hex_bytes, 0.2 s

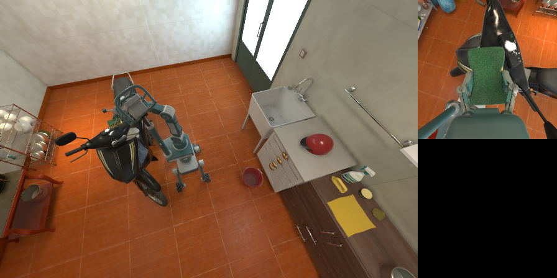R -783 1009 708, -55 74 -39, -58 0 82, 46. Base. Camera 1493, 0 88 47, 100 0 0

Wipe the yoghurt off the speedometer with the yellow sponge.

7FE7FE7FC8008008005C1800800800
